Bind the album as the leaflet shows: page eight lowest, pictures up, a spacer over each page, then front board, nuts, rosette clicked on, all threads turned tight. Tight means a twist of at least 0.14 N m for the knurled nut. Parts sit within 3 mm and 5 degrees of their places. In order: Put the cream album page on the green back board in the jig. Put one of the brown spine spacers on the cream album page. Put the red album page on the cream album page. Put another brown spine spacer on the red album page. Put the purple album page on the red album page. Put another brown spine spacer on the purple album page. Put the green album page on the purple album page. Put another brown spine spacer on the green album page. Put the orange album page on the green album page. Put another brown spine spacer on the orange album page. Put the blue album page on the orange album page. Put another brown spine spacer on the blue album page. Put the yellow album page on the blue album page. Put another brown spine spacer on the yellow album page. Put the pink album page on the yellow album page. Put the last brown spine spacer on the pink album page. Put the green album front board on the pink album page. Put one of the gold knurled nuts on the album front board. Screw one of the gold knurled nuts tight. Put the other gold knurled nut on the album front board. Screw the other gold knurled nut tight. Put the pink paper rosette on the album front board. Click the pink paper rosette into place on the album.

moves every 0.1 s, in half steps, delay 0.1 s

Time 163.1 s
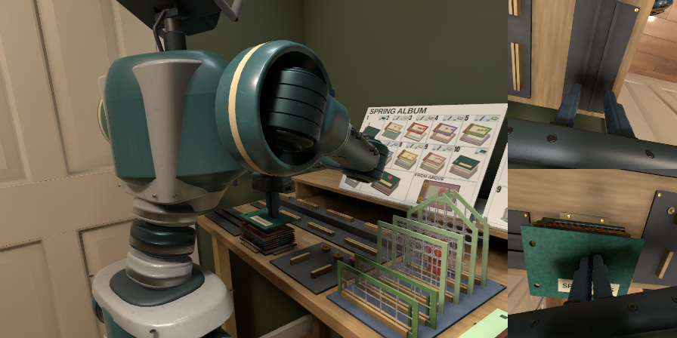C511 R508582477500600500577500437005e555533418 L472571528500600500414500449032e400503514

R500514500
R500514500
R500510500
hold
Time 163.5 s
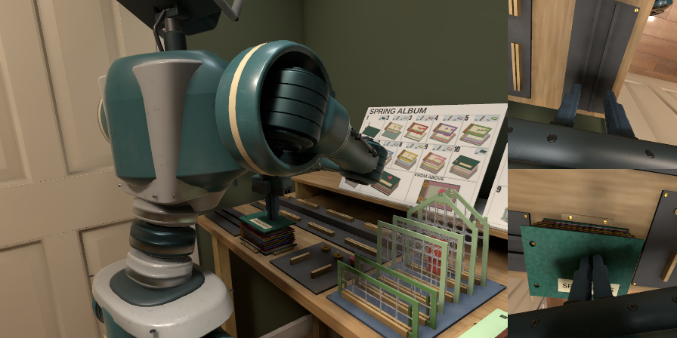C511 R507585477499600501578501437005e554534418 L472571528500600500414500449032e400503514

hold
hold
R500504500
R500508500
R500510500
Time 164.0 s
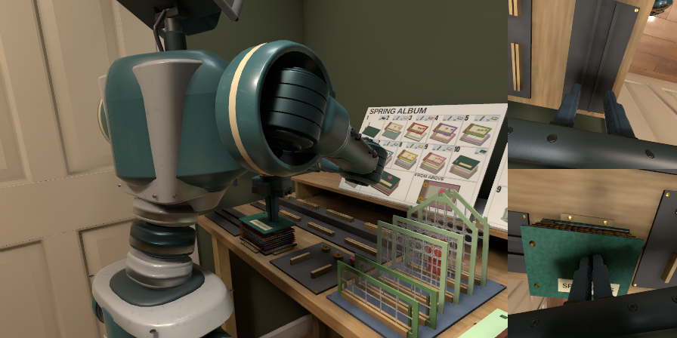C511 R507586477499600500578501437005e554535418 L472571528500600500414500449032e400503514

R500510500497500500500
hold
R500502500500500500517
hold
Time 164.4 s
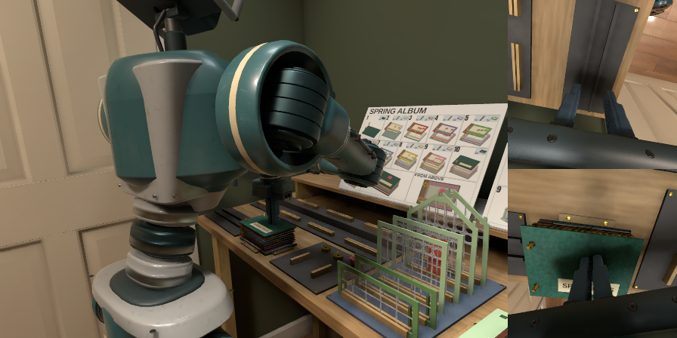C511 R507588477499600499578500437005e554535418 L472571528500600500414500449032e400503514

hold
hold
R500496500
R501480499
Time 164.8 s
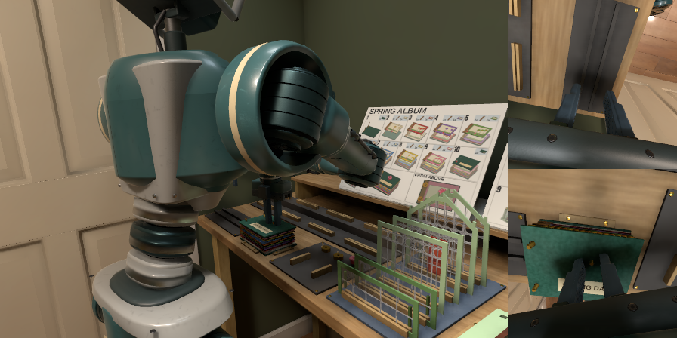C511 R507588477499600500578501437022e554535418 L472571528500600500414500449032e400503514

R505460494500496500500 L503500497500498500500
R523450472500480500500 L513502485500486500500
R543444450500464500500e529486486 L528502466500472500500e523494510
R555444436500456500500e564476453 L547504442500456500500e540494515
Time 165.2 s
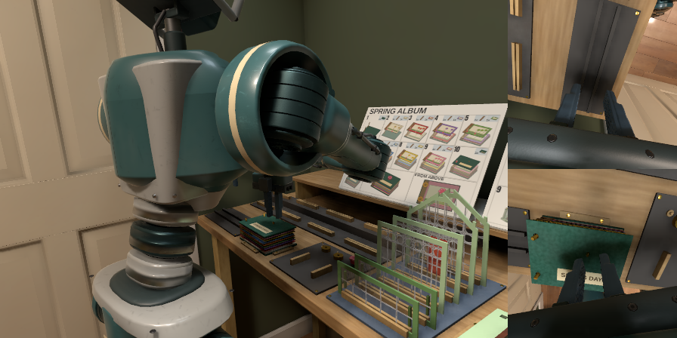C511 R509580475499600500582500442022e558532417 L473572526500600500416500445032e401503514

R559446429500452500500e575460444 L560504428500442500500
R560446428500450500500e575438441 L565506419500434500500
R560446428499450501500e569442433 L568506416500432500500
R561448426497450500500e559452429 L568508413500430500500
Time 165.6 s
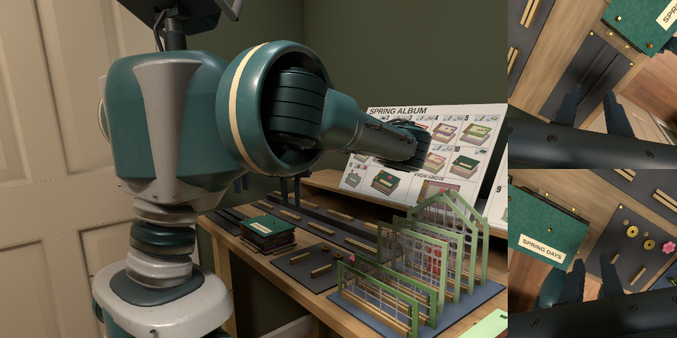C511 R522568460500600500597500474022e573524405 L485573512500600500444500417032e413502518

R563448427499452499500e550460424 L568506416500430500500
R564450429500454500500e545444417 L568506416500430497500
R564454429499454501500e542448406 L569506414500430497500
R566458427497458500500 L568506413499430499500
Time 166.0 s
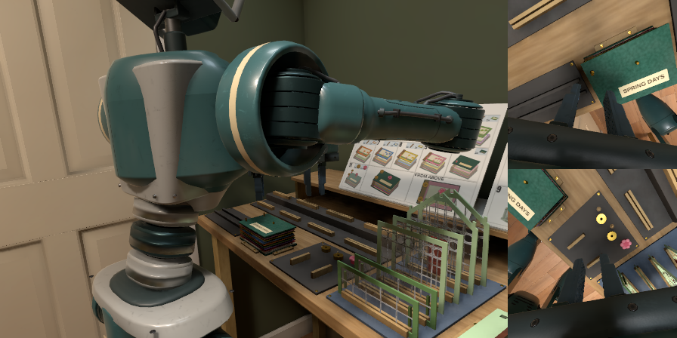C511 R535557444500600501599500510022e584513387 L500574493500600500493500400032e432504520

R568462427499460499500 L568506416499430499500
R571466427500462500500 L568508416500430500500
R571468427499464501500 L568508416500430500500
R574470427497466500500 L568516419499430499500
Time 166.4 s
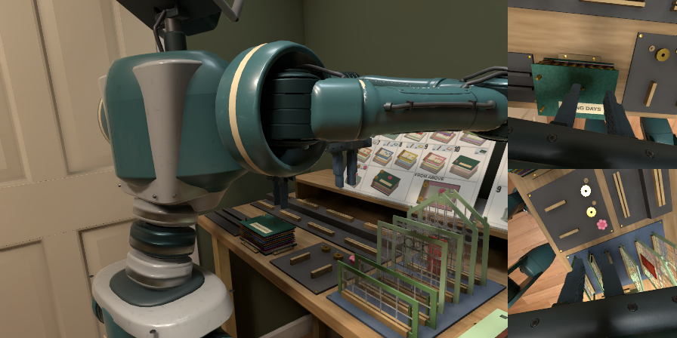C511 R550548428500600501592500540022e589507365 L515576474500600500544500410032e455508516

R574474427499468499500 L567524423499428499500
R571474430500468500500 L568536427500428500500
R569476433500470500500 L569544430500426500500e578530441
R557482446500476500500 L567548434500426497500e566536439
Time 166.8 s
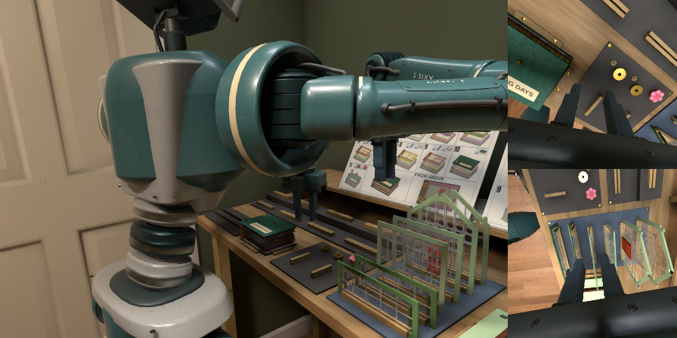C511 R566542412500600500579500561022e587505341 L530581457499600500584501445032e475514505

R539486463499484499500 L562548440500432497500e558538436
R519492482499490499500 L549540452500446500500
L535526467500462500500
R500502500 L518514484499478499500
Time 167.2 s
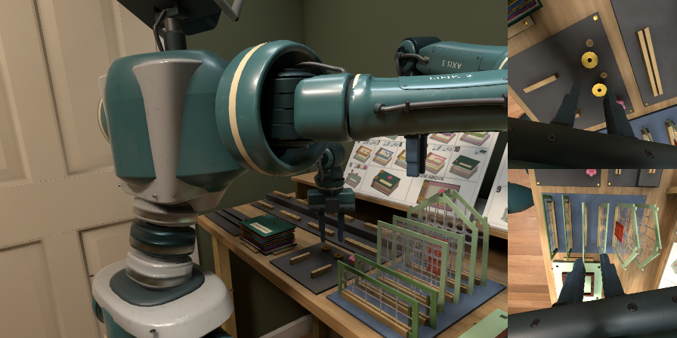C511 R575539403500600500570500572022e583503331 L543591444499600500600501492032e488522492

hold
hold
hold
L501510501501502499500
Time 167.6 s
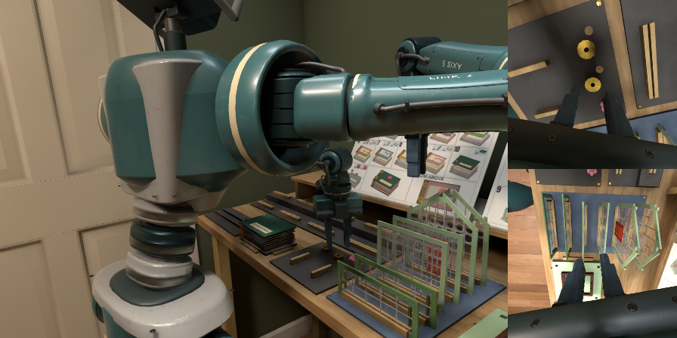C511 R575539403500600500570500572022e583504330 L546593442500600499600500502032e490523489

L502522504
L500528503
L500528500
L501524499
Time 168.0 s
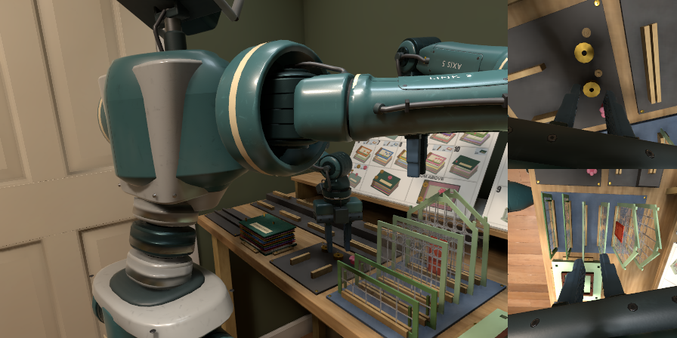C511 R575539403500600500570500572022e583504331 L546597442500600500600500501032e490525489

L500516500
hold
L500502500500500500468
hold
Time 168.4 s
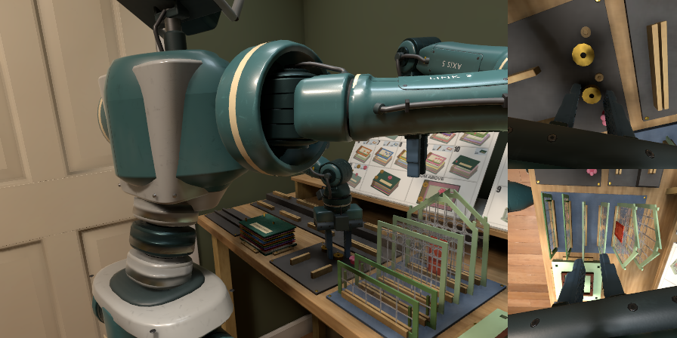C511 R575539403500600500570500572022e583504331 L546600442500600500600500501032e489527488

L500502500
hold
L500500500
L500484500
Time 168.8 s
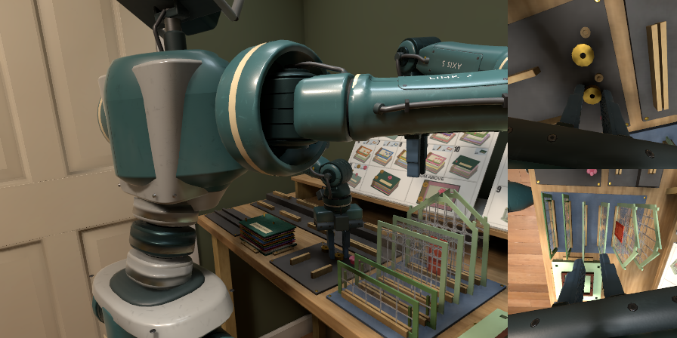C511 R575539403500600500570500572022e583504331 L546600442501600500600499501024e490527488

L497466503
L487454515500492500500
L475454531500482500500
L460456550500474500500
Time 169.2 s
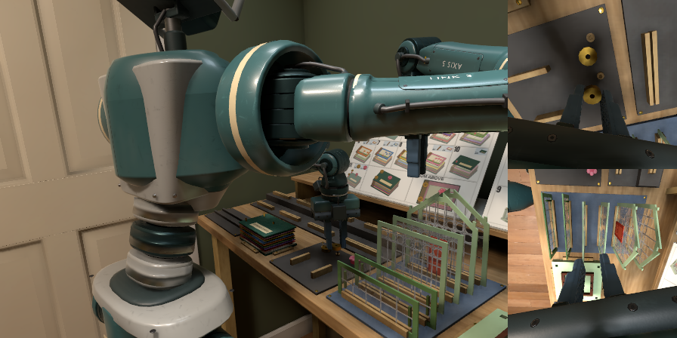C511 R575539403500600500570500572022e583504331 L544593444501600500600499505024e488524491

L450458565499466501500
L443460572500464503500
L441466571501464501500
L440476572500464500500
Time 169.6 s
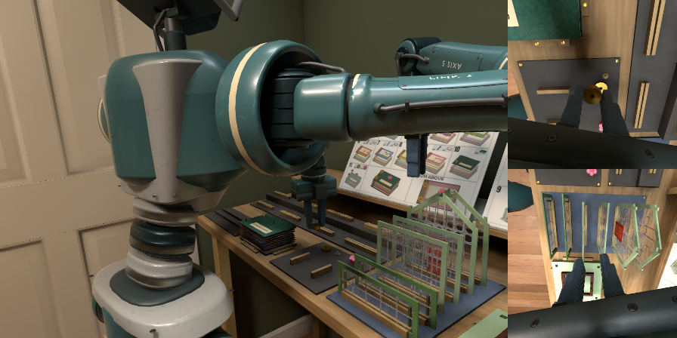C511 R575539403500600500570500572022e583504330 L533584459500600500595500530024e477519503

L439488574500466500500
L437498575500468500500
L437502575501468501500e415490534
L439502574500470503500e418484528
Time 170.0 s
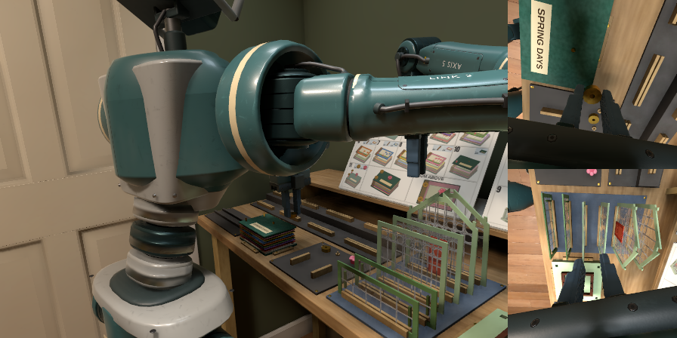C511 R575539403500600500570500572022e583504330 L519581475501600500585499553024e459517514

L444502568499472501500
L455502553500478500500
L469502537500484500500
L485502519
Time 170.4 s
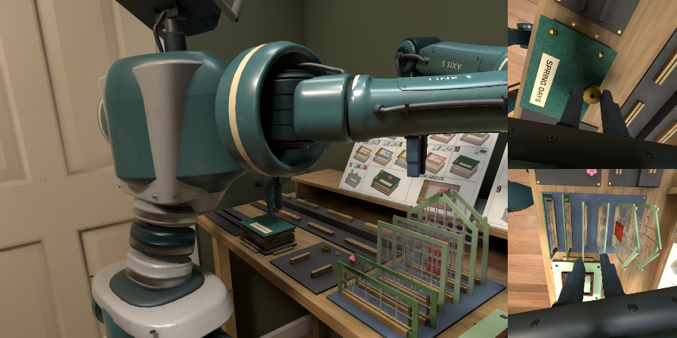C511 R575539403500600500570500572022e583504331 L508582488501600500573500568024e442515518

hold
L500500500501500501500
hold
hold
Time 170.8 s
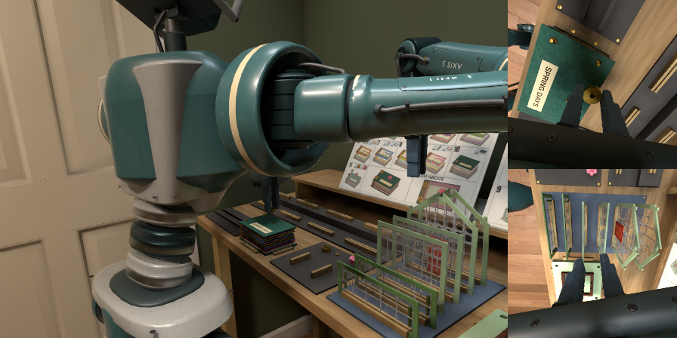C511 R575539403500600500570500572022e583504331 L507582489500600500571500570024e439515519

L483504519
L467506537
L468506533
L481504518
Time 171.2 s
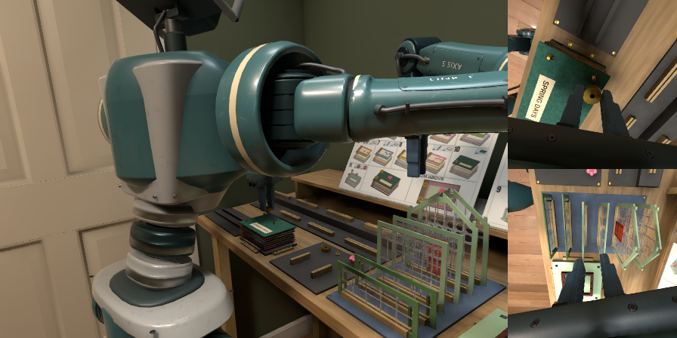C511 R575539403500600500570500572022e583504331 L502583494500600500571500570024e434514519

L492504509500500500500
L497508503
L500512500
L501514499
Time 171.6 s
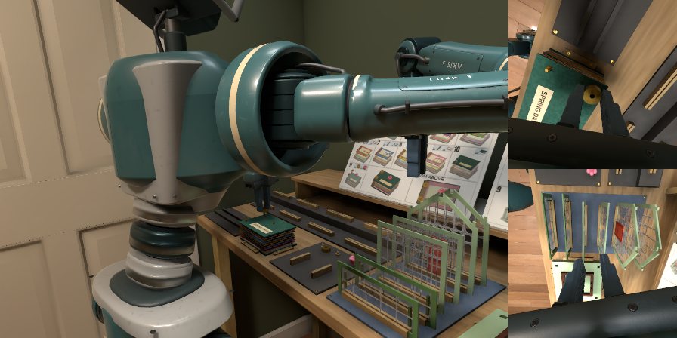C511 R575539403500600500570500572022e583504331 L500584496500600500571500570024e431515519

L500514500
L500514500500508500500
L500508500500544500500
L500508500500584500500
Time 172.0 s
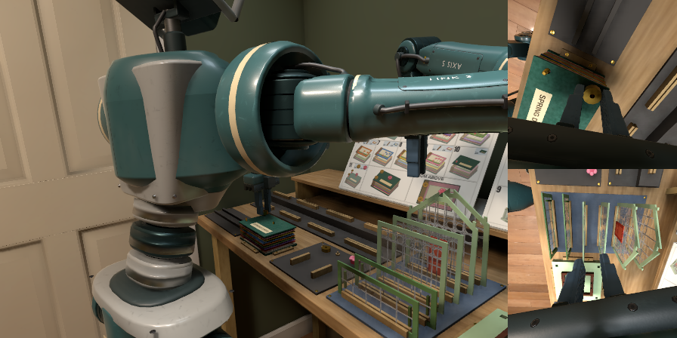C511 R575539403500600500570500572022e583504331 L501586496500600500576500565024e431516519

R501500501 L500508500500604500500e504490501
L500508500501610501500e506486503
L500510500501610501500e507490501
L500510500500610500500e506496500
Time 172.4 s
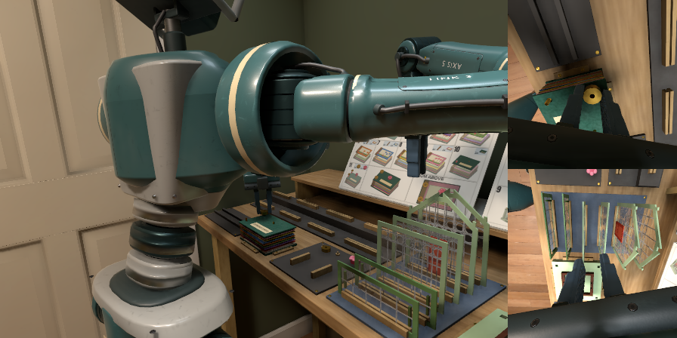C511 R575539403500600500570500572022e583504331 L501586496500600500600500494024e432513519

L500510500499610501500e504492501
L499510501500610503500
L499510501501608501500
L499510501500608500500
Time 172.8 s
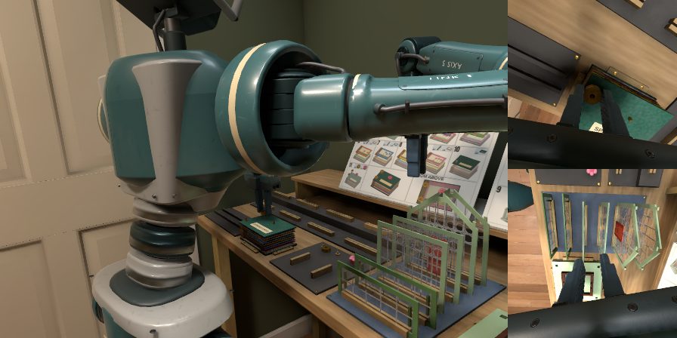C511 R575539403500600500570500572022e583504331 L501586496500600500564500423024e433511520

L499510501501608501500
L499510501501610501500
L499510501501610501500e507488501
L499510501501608501500
